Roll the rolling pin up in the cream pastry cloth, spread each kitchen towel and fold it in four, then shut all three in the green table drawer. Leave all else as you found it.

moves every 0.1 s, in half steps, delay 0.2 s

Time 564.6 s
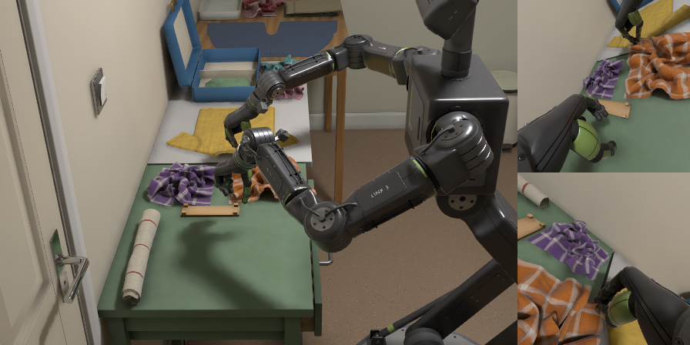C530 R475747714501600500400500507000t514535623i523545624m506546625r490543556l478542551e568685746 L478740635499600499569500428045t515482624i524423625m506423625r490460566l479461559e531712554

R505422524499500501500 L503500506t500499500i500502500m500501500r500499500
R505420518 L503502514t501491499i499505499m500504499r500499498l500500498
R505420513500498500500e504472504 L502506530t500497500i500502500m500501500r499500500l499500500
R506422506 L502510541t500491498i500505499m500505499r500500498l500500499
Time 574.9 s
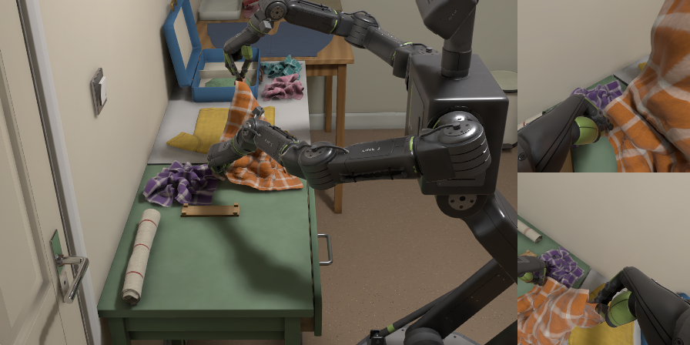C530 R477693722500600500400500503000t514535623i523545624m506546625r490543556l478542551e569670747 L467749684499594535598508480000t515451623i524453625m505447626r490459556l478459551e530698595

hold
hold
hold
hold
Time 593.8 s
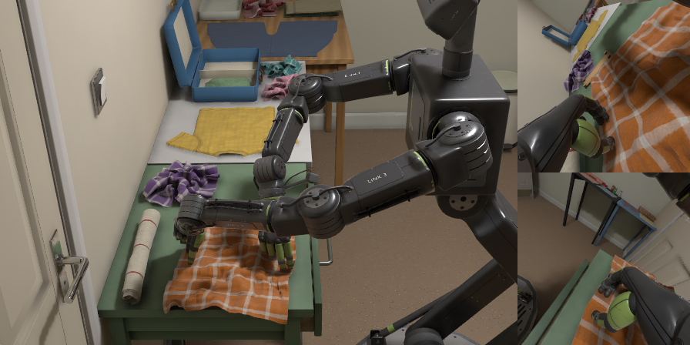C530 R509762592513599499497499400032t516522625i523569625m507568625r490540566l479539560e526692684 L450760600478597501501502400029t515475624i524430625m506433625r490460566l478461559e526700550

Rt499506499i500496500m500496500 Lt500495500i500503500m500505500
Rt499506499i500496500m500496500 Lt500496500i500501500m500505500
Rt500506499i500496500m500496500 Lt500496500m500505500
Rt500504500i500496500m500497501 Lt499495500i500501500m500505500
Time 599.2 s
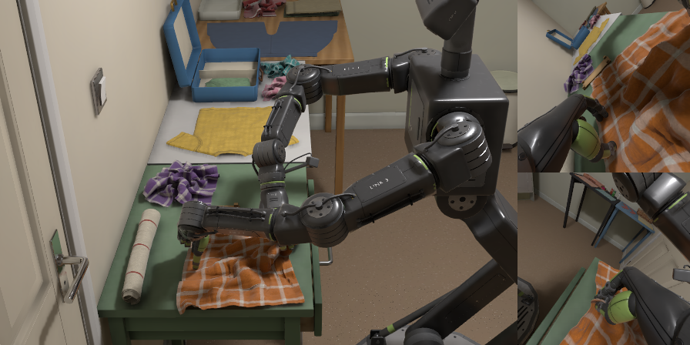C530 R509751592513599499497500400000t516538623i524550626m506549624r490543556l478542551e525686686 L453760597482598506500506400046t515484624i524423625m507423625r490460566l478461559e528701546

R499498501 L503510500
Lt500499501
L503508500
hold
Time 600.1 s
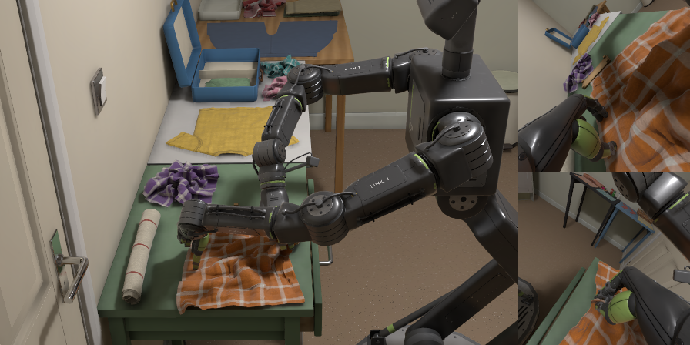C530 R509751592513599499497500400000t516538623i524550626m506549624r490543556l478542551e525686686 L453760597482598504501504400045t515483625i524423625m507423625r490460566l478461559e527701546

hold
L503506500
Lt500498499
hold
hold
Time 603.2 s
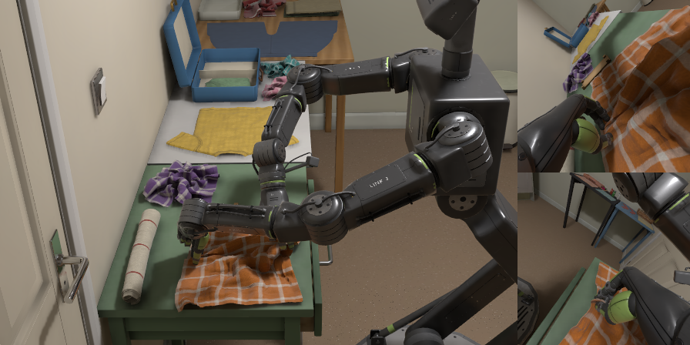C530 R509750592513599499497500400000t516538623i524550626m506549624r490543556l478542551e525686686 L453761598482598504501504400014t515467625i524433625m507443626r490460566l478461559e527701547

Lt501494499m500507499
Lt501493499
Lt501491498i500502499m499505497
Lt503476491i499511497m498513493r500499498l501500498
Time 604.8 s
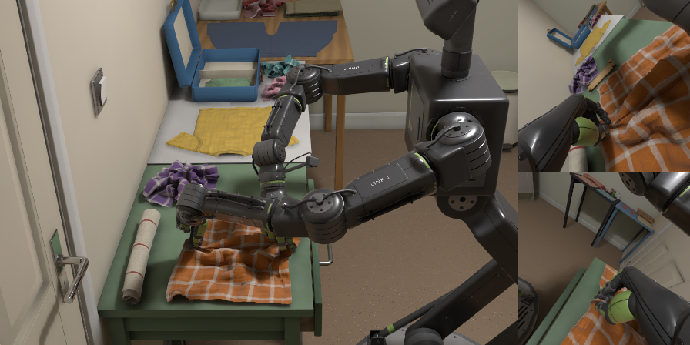C530 R509751592513599499497500400000t516538623i524550626m506549624r490543556l478542551e525686686 L453751597482598502501503400000t515451622i524441624m504465618r490459556l479460552e527697543

Lt502486494
Ll500499500
hold
L501496501
R501490501 L501488501
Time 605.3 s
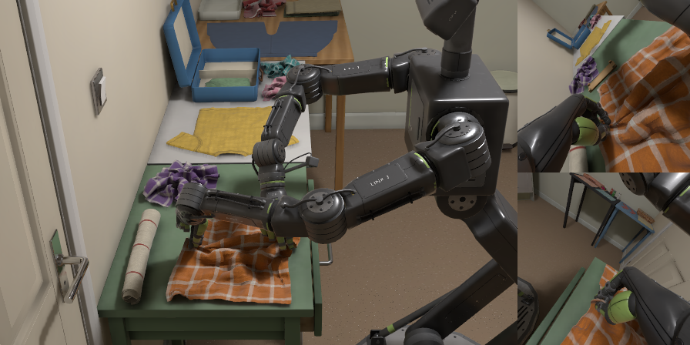C530 R509751592513599499497500400000t516538623i524550626m506549624r490543556l478542551e525686686 L453751597483598502501503400000t515451622i524441624m504464619r490457556l478459551e527697543

R501480501 L503478500
R504464501e497476503 L503464500
R504452501e497472503 L503450500
R503436497500498500500e497470497 L504434496500498500500
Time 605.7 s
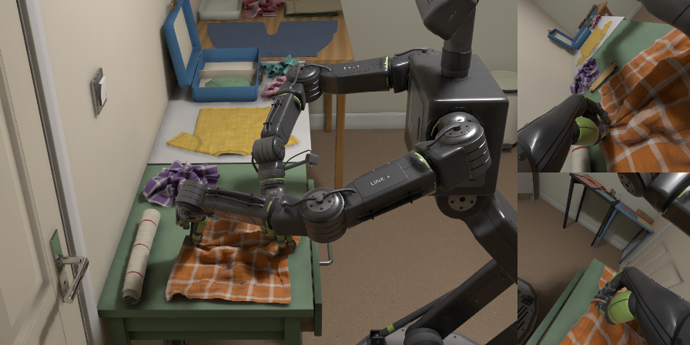C530 R509748592513599499497500400000t516538623i524550626m506549624r490543556l478542551e525685686 L453748597483598502501503400000t515451622i524440624m504464619r490457556l478458551e527696542

R503426491e497462494 L503424489
R504422482500498500500e495460485 L501420479500498500500
R504422473500496500500e497462475 L502420469500498500500e496482493
R502422463 L502422458500496500500e502460477
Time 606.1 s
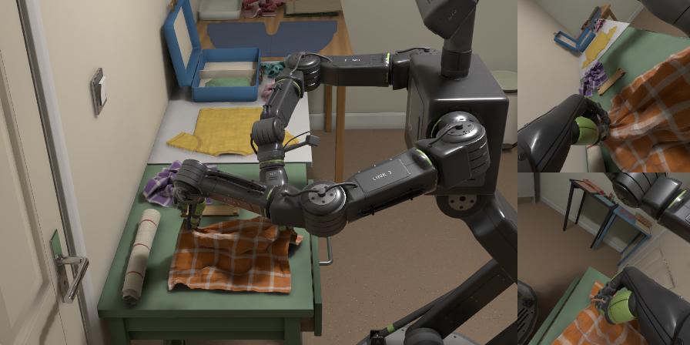C530 R509734590513599500498500400000t516538623i524550626m506549624r490543556l478542551e524677686 L453734595482598502502503400000t515451622i524441624m504464619r490457556l478458551e527690539

R503430456500496500500 L502434449501496499500t502484492i498506498m500499501e506452470
R506442448 L501440438500496500500t503480490i498509497m500501500
R504452443500496500500 L503452436500496500500t502486493i499505498m501498501r500499499
R502470449500496500500 L503470442500496500500t502486494
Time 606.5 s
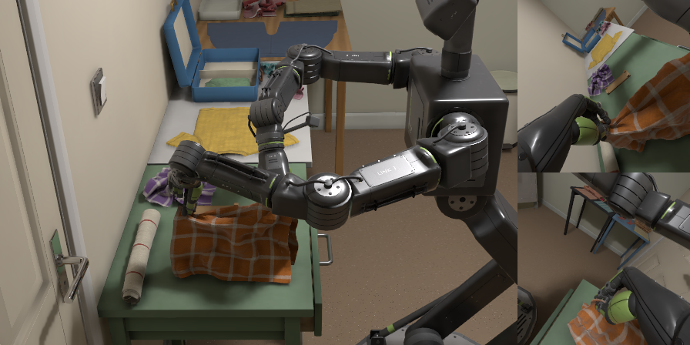C530 R509719581513599500501500400000t516538623i524550626m506549624r490543556l478542551e523669679 L453718585483598502504503400000t515451622i524441624m504464619r490457556l478458551e528682533

R502488460499496499500 L503488453500496500500
R502508483 L502506477
R503522506499498501500e499512501 L501522501
R505534532e496512527 L502534530
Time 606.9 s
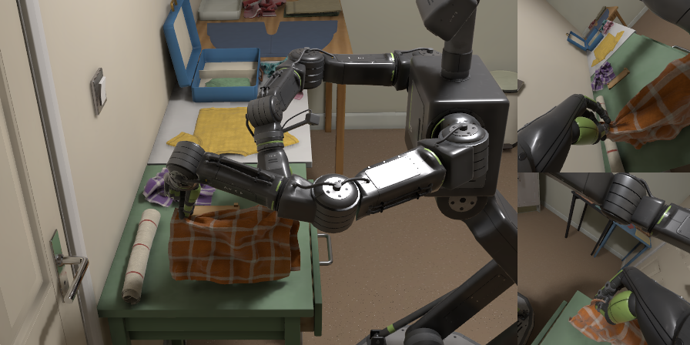C530 R510714571514599500504500400000t516538623i524550626m506549624r490543556l478542551e524667667 L453714573482598502507503400000t515450622i524439624m505464619r490457556l478458551e530680527

R504542554 L504544551
R503550566 L506550566
R503554572 L505550573500498500500
R505556571 L505554571
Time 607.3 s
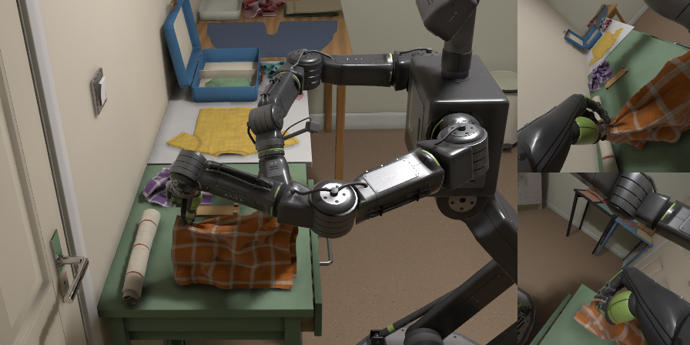C530 R510722579514599500505499400000t516538623i524550626m506549624r490543556l478542551e523670673 L453722580482598502507503400000t515450622i524439624m505464619r490457556l478458551e530684529

R505556571e507528559 L505556571e490524537
R503558569e510526556 L505558571e488522541
R503558569 L503556569
R503558569 L504558568
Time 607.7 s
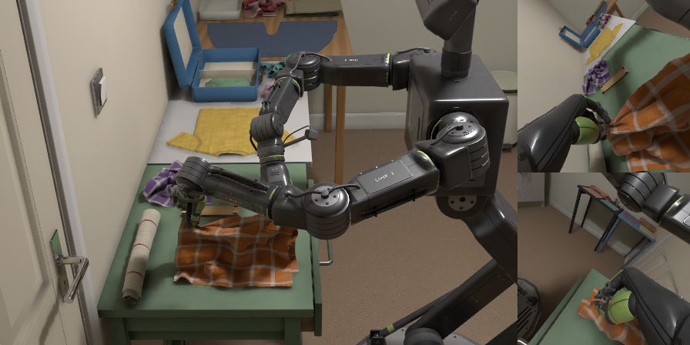C530 R510735594514599500505499400000t516538623i524550626m506549624r490543556l478542551e524677687 L453735595483599502508503400000t515450622i524439624m505464619r490457556l478458551e528689535

R503558569 L504556568
R503558566 L504556565
R503554561e519526541 L503552561
R504544551503500500500 L504544551
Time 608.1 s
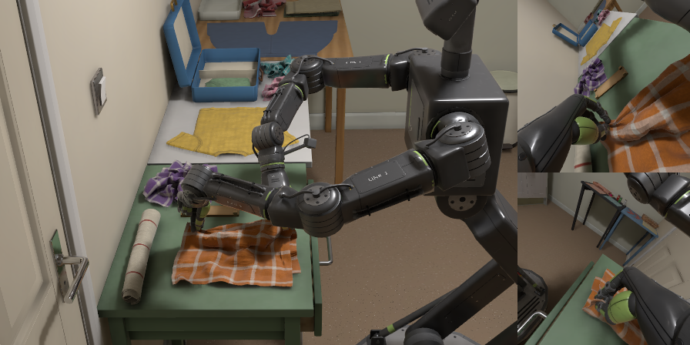C530 R511748609514599500505499400000t516538623i524550626m506549624r490543556l478542551e528684700 L454748610483599502508503400000t515450622i524439624m505464619r490457556l478458551e526695546

R504534540 L504534540
R502524527 L503524525
R503514517 L503514517
R502504507 L503504508
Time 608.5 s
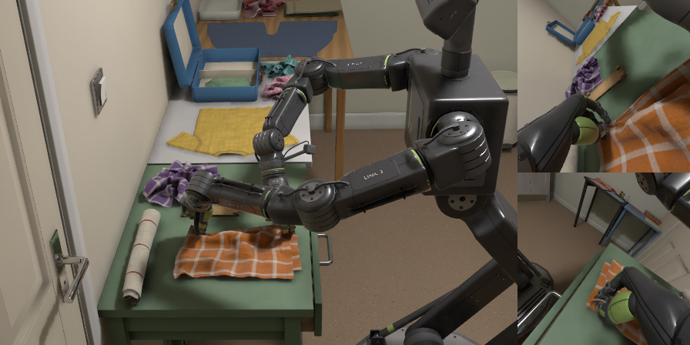C530 R511758619514599501505500400000t516538623i524550626m506549624r490543556l478542551e532689707 L454758621483599502508503400000t515450622i524439624m505464619r490457556l478458551e525700556

R501500501 L501500501499500501500
hold
hold
hold
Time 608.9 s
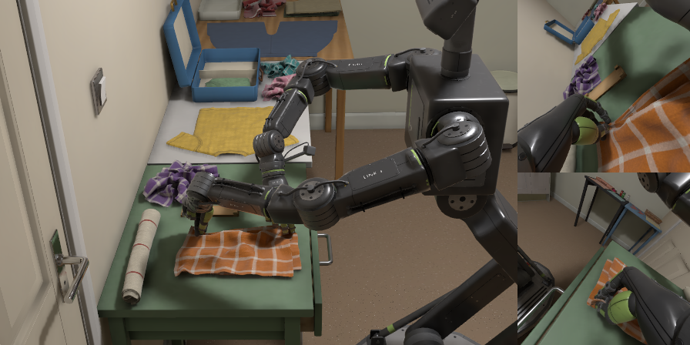C530 R511759621514599501505500400000t516538623i524550626m506549624r490543556l478542551e533690709 L454759622482598501508503400000t515450622i524439624m505464619r490457556l478458551e525701559

hold
R501498499 L504496498
R501498496499500501500
L503498497
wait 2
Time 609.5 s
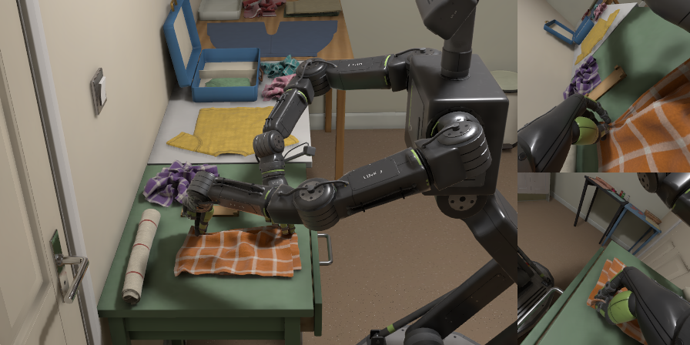C530 R511759620513599500505500400000t516538623i524550626m506549624r490543556l478542551e533690709 L454759622482598501508503400000t515450622i524439624m505464619r490457556l478458551e525701559

hold
Rt504534483i494483492m499488493r499499501l500500501 Lt501493497i498503500m500495503r500501501
Rt500507497i500506501m500510501r500498504 Lt500516503i499489502m501476508r500502503l501502502
Rt499473502i500533502m501533503r500498507l500499504 Lt500540504i500473502m502451508r500501505l501503505
Rt498460501i501541500m501538502r500498508l501498505 L503496500t498548503i500470500m501451505r500501505l501502507
Rt499461500i499530498 Lt499536499
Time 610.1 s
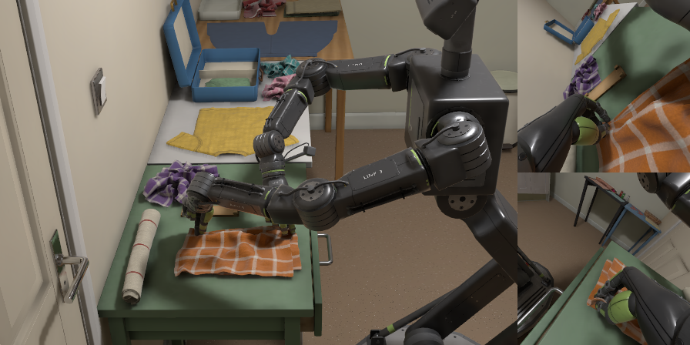C530 R511759620513599500505500400000t516540623i525555627m506555624r490542558l478542552e533690709 L454759622482598501508503400000t517455623i523432626m505450624r490458558l478460552e525701559

Rt500481498i498516497m500517498r500499503 Lm500486498r500500502
Rt500495499r500500502l500500502 Lr500500502l500500502
Lr500500502
Rm500501500l500500502 Lr500500502
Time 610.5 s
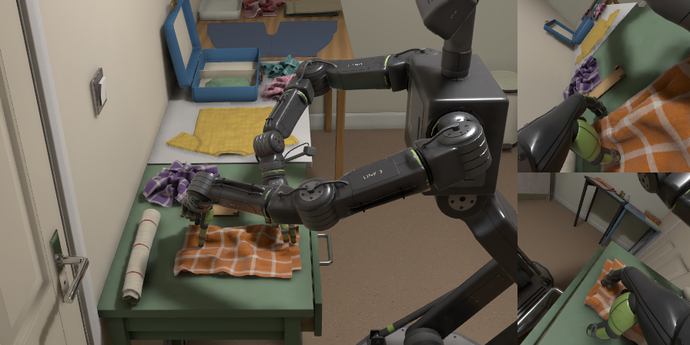C530 R511759620513599500505500400078t515499624i524593625m506592625r490540565l478540557e533690709 L454759622482598501508503400077t515499625i523406625m506408626r490459563l479461558e525701559

hold
R501498501 Lr500501501
R503498506l501499501 L503498503r500501501
R503498511 L504498510
R502498516 L503498517
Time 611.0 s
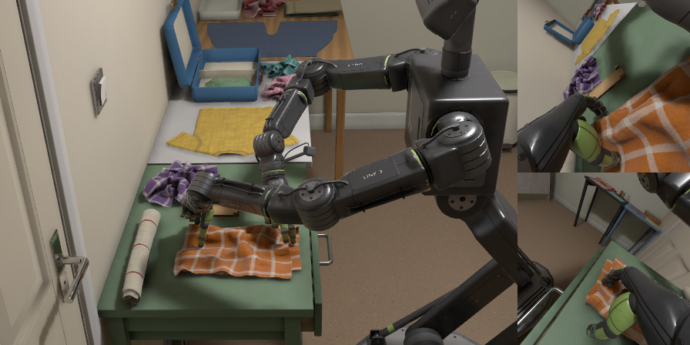C530 R511759620513599500505500400080t515499624i524594625m506594625r490540566l478540559e533690709 L454759622482598501508503400080t515500624i523406625m506406626r490459565l478461560e525701559

R502496518 L503494520
R502492518 L503490520
R502482516 L502482516
R503470511 L503470511
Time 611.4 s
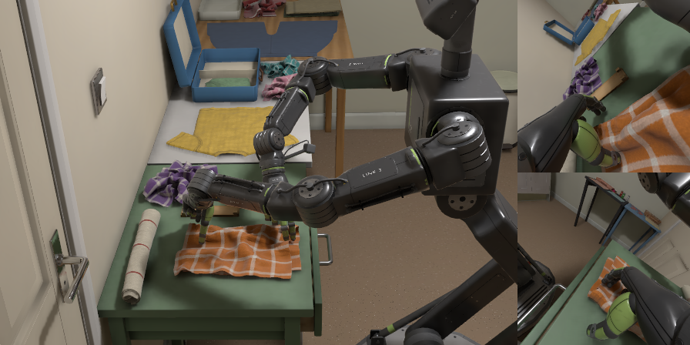C530 R511759624513599500505500400080t515499624i524594625m507594625r490540566l479539560e534690711 L454758626482598501508503400080t515501624i523406625m506406626r490460566l478461560e525700561

R503464508500502500500 L504462501501498499500
R499464507500508500500 L505464489501494499500e495482476
R496470510500516500500e505474515 L505470477503486497500
R492478514500526500500 L508478463504476496500
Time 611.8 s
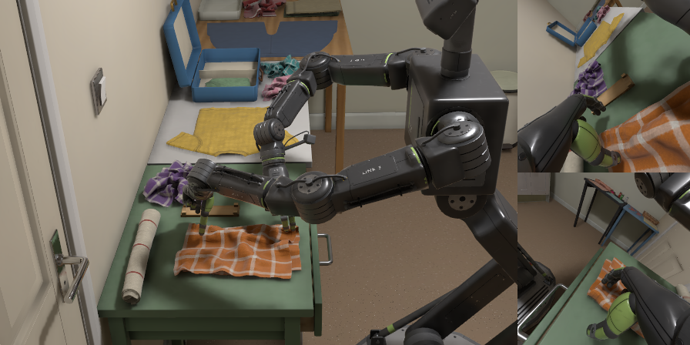C530 R511753627513599500503499400080t515499624i524594625m507594625r490540566l479539560e535688715 L454752627483599501509503400080t515501624i523406625m506406626r490460566l478461560e524698561

R489484520499534499500 L512486453506470494500
R489488520499536499500 L513490446507470493500
R489490520499536499500 L513490446507468493500
R486490520500538500500 L513490449507468493500
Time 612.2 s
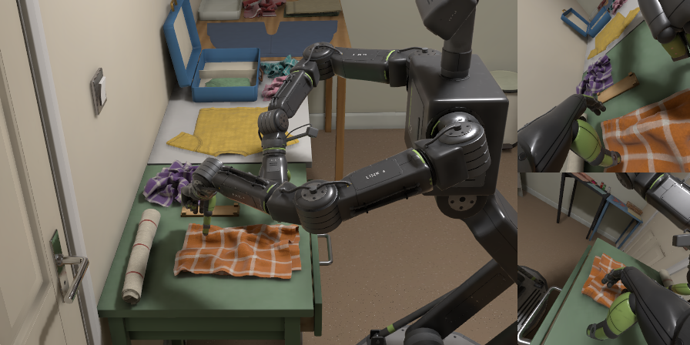C530 R509749630514599496482499402080t515499624i524594625m507594625r490540566l479539560e538683720 L456749619486599501528505404080t515501624i523406625m506406626r490460566l478461560e525696549

R483492517500538500500 L517492453507468493500
R479494513499536499500 L522494457507468493500
R476496508499536499500e501484501 L524496460507468493500e520490450
R472496504500538500500 L527496463507468493500
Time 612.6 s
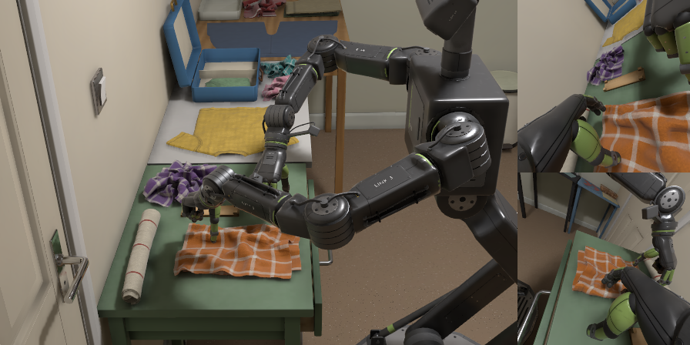C530 R505747634512599492455498410080t515499624i524594625m507594625r490540566l479539560e541679725 L459747608491600504550508414080t515501624i523406625m506406626r490460566l478461560e529696536

R469496504500538500500 L530496465505468491500
R469498504499538499500 L532500467505468491500
R469498501499538499500 L530500468505468491500
R470498496500538500500 L530498474507468493500
